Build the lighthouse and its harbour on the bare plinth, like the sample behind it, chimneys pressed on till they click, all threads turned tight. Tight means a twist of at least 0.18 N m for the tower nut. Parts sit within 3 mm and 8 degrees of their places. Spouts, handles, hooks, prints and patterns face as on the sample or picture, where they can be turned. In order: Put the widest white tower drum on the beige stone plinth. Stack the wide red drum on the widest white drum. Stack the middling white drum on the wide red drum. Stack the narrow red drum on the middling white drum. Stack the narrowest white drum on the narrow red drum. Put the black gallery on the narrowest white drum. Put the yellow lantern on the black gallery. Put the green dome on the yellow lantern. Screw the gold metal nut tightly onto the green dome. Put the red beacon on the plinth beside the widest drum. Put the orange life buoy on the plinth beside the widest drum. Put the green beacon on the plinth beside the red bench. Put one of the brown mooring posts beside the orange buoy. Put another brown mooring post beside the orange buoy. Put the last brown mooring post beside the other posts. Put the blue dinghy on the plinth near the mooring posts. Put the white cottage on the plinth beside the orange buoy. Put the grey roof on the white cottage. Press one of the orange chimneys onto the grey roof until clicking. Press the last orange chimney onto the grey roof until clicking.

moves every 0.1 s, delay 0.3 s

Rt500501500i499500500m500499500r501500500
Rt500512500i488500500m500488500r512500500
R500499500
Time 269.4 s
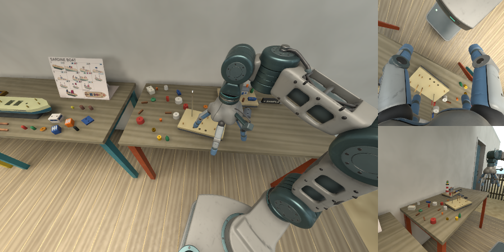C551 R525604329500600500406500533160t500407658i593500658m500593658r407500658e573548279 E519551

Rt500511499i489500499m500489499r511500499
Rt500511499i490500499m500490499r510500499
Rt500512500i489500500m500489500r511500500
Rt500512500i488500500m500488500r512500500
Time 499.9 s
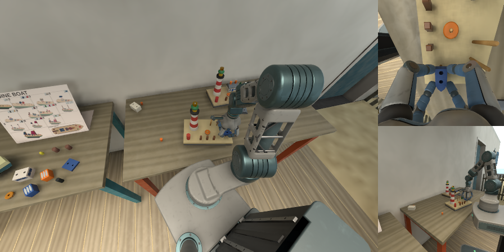C554 R551669362500600500571500570042t500470657i531500657m500531657r470500657e551550315 E465554

R499504500
R500505500
R500505500e502504503
R500505500
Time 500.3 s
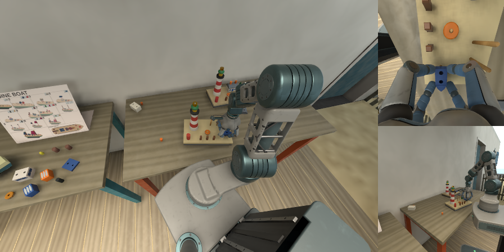C554 R551670362500600500571500570042t500470657i531500657m500531657r470500658e551550315 E465554

R500505500
R500505501
R500505500
R500505500
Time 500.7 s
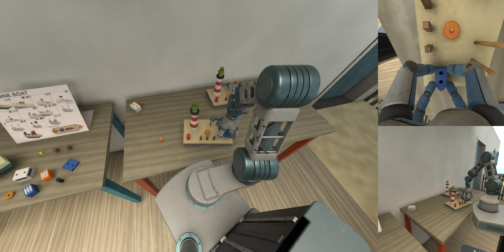C554 R551672362500600500571500570042t500470657i531500657m500531657r470500658e551551317 E465554

R500504500
hold
hold
Rt500503499i495499498m501496498r504499498
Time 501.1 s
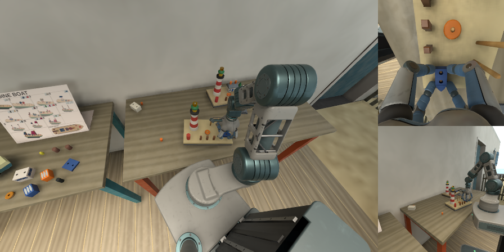C554 R551675362500600500571500570042t500470657i531500657m500531657r470500658e551552319 E465554

Rt500501500i498500500m500499500r501500500
Rt500499500i501500500m500501500r499500500
Rt500497500i503500500m500503500r497500500
Rt500495500i505500500m500505500r495500500
Rt500492500i508500500m500508500r492500500
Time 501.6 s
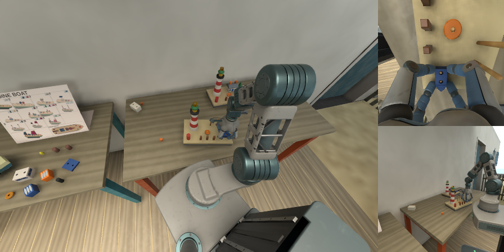C554 R551675362500600500571500570043t500469657i532500658m500531657r469500658e551552319 E465554

Rt500494500i506500500m500506500
Ri503500500m500503500r496500500
R499498500
R499487498
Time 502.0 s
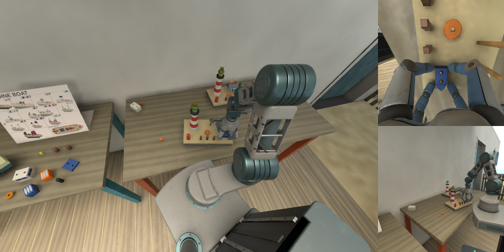C554 R551675362500600500571500570056t500463657i538500658m500537657r463500658e551552319 E465554

R498475493
R494465481
R490459470
R488458463
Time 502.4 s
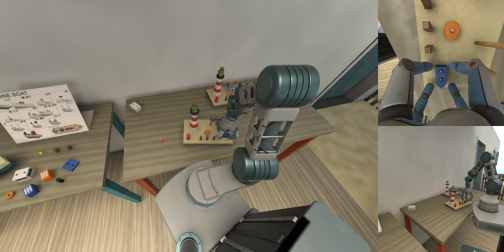C554 R550671361500600500571500570059t500461657i539500658m500539657r461500658e551551316 E465554

R487460460499500501500
R488465462
R489471467e508501456
R491481474e503498471
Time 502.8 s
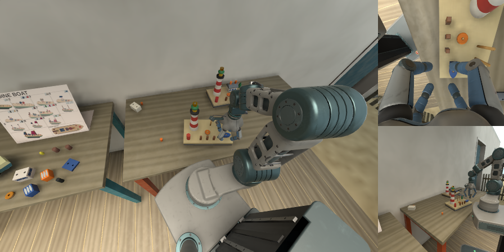C554 R546654349500600501571499570059t500461657i539500658m500539657r461500658e552547293 E465554

R493490479e502500480
R496496490
hold
hold
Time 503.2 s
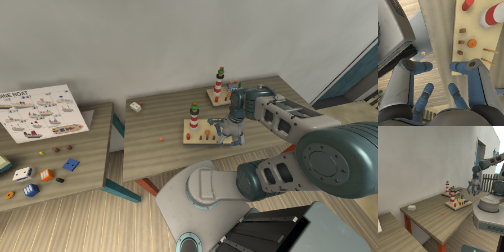C554 R542643336500600501571499570059t500461657i539500658m500539657r461500658e555547273 E465554

hold
B501500501
B505500508
B510500517
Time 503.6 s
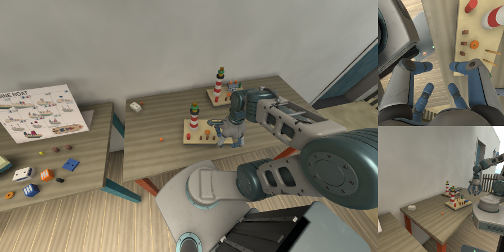C554 R541642334500600500571500570059t500461657i539500658m500539657r461500658e556548269 E465554

B512500520
B508500512
B511500503
B522500498
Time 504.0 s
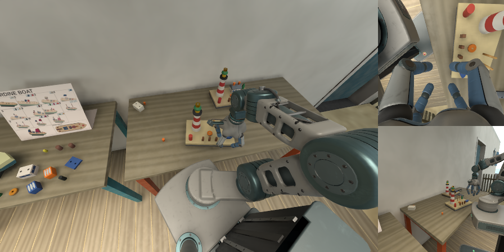C554 R541642334499600500571500570059t500461657i539500658m500539657r461500658e557548268 E465554

B530500498
R498500503 B528500499
B516500500
B505500508
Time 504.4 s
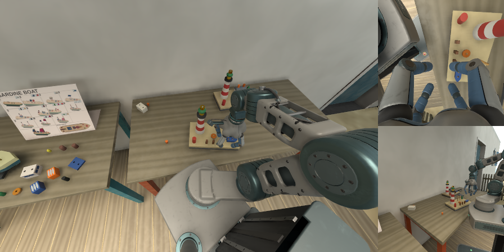C554 R541642334499600500571500570059t500461657i539500658m500539657r461500658e557548268 E465554

B502500525
B505500543
B507500552
B507500550
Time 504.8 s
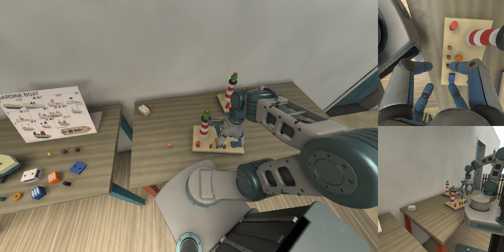C554 R541642334499600500571500570059t500461657i539500658m500539657r461500658e556548269 E465554

B506500539
B503500521
hold
hold
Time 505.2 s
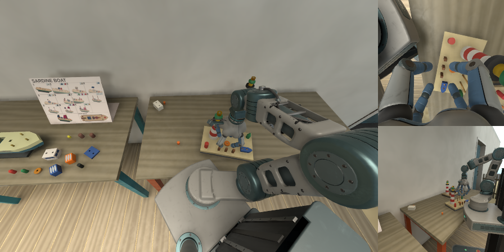C554 R541642334499600500571500570059t500461657i539500658m500539657r461500658e556548268 E465554

hold
hold
hold
hold
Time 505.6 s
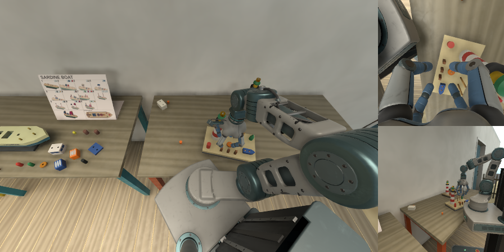C554 R541642334499600500571500570059t500461657i539500658m500539657r461500658e556548269 E465554

hold
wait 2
Re505504499
hold
R500500501t500498500i502500500m500503500r498500500e504507498
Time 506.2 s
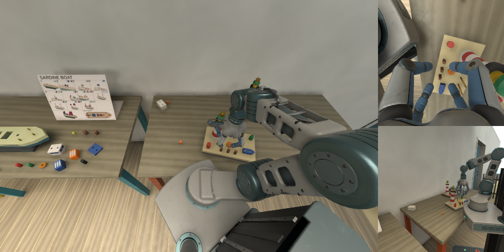C554 R541642334499600500571500570059t500461657i539500658m500539657r461500658e556548269 E465554

R499490499t500486500i514500500m500515500r486500500e504508495
R496476501t500481500i519500500m500520500r481500500
R484468505500498500500m500516500
R467468509500496500500
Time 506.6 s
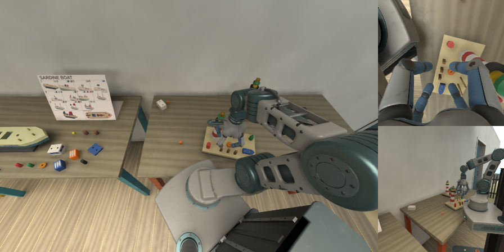C554 R541642334499600500571500570060t500460657i540500658m500539657r460500658e558550269 E465554

R452481515499494500500
R442499518499492500500
R438510518500492500500
R437514517500492500500
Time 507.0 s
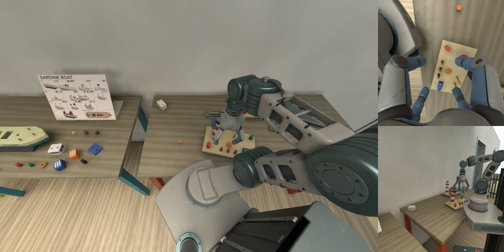C554 R534630336499600501569500572096t500442657i557500658m500558658r443500658e561552270 E465554

R437514517500492501500
R437515518500492501500
R439515520500492501500
R441515524501491501500
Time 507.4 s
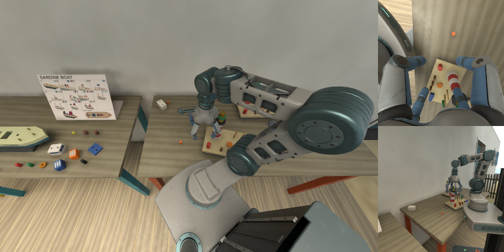C554 R505633344501600500559500581098t500442657i558500658m500558658r442500658e553548299 E465554

R444516530501491501500
R448516536501491501500
R454516544501491501500
R462517551501491501500
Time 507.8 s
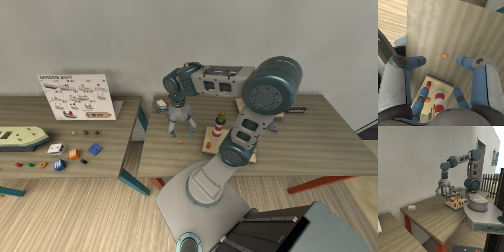C554 R483638352501600499550500587098t500442657i558500658m500558658r442500658e538547314 E465554

R470517557501492501500e460520539
R477516560501492501500
R483515562501492501500
R484515564501492501500
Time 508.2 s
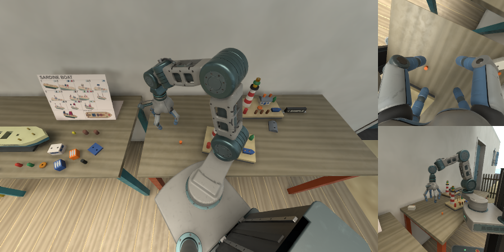C554 R463645370501600499538500592098t500442657i558500658m500558658r442500658e516551331 E465554

R484515564501492500500
R485515563501492500500
R486517562501492501500e474537542
R486519561501493501500e475541540
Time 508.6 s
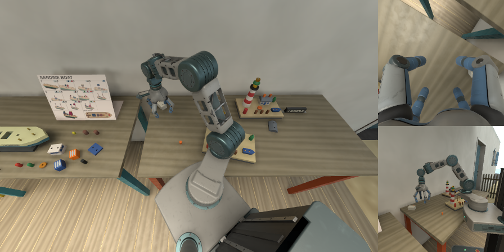C554 R454651396500600499527501596098t500442657i558500658m500558658r442500658e501561349 E465554

R489525552502494500500e476540533
R491531539502495500500
R496531524
R500528513
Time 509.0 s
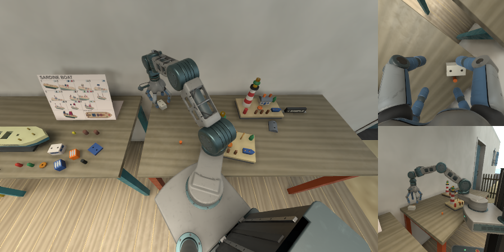C554 R447658422500600498515502599098t500442657i558500658m500558658r442500658e489577367 E465554

R501518505501499500500
R500507502
hold
hold
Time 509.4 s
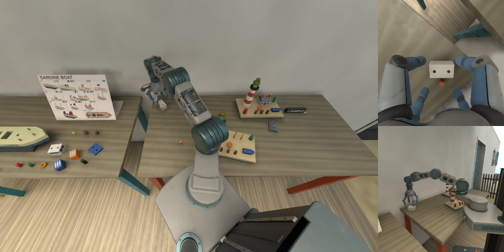C554 R444671434500600499511501599098t500442657i558500658m500559658r442500658e482590375 E465554

R501500500
hold
hold
R501507500t500505500i495500500m500495500r505500500
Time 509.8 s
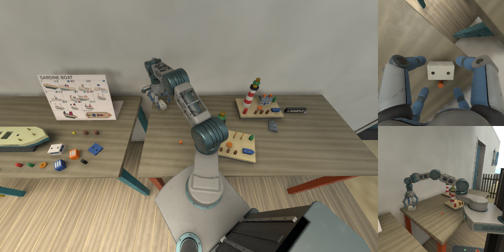C554 R444673434501600500510500599098t500442657i558500658m500559658r442500658e482590376 E465554

R501515500
R501517500t500505500m500495500
R501515500t500505500i495500500m500495500r505500500
R500511500t500505500i495500500m500495500r505500500
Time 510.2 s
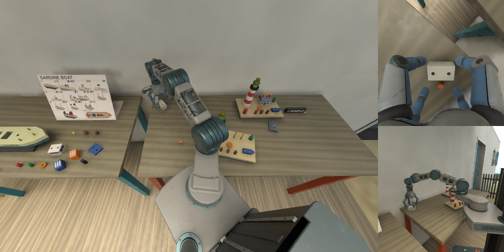C554 R445676434501600500510500599091t500445657i555500658m500556658r445500658e482592376 E465554

R500507500t500505500i495500500m500495500r505500500
R500503500t500505500i495500500m500495500r506500500
Rt500505500i495500500m500495500r506500500
Rt500505500i494500500m500495500r506500500
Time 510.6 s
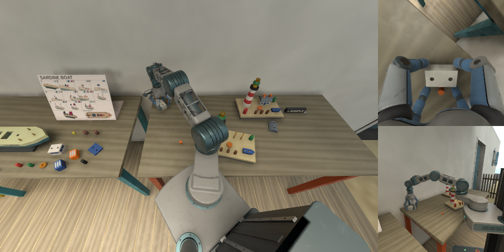C554 R445681434501600500510500599082t500450657i551500658m500551658r449500658e482593376 E465554

Rt500505500i494500500m500494500r506500500
R500500500t500505500i494500500m500494500r506500500
Rt500501500i494500500m500494500r501500500
Rt500502500i496500499m500496499r505500499
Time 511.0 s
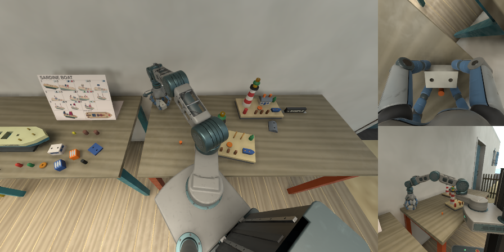C554 R445681434500600500510500599070t500456657i545500658m500545658r456500658e482594377 E465554

Rt500506498i490500497m500491497r511500497
Rt500510497i485500495m500485495r517500495
Rt500511497i484500495m500484495r517500495
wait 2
R502487499500501501500
R507473497500503501500
R521465493500508500500e521475490
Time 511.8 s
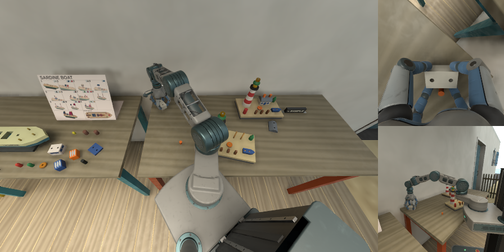C554 R445681434500600500510500599063t500459657i541500657m500541657r459500658e482594377 E465554

R534466487500514500500
R548474483500521500500
R556483480500525500500
R558489479499526500500
